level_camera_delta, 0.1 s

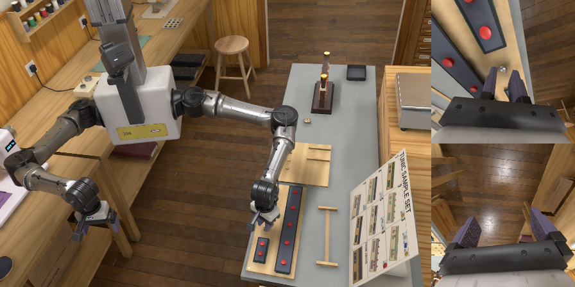R -504 1007 767, 0 100 0, -100 0 -1, 94. L 37 1193 871, 0 100 0, -70 0 71, 25. Base. Camera 1243, -8 66 74, 99 12 0

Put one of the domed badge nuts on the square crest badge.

L500502500
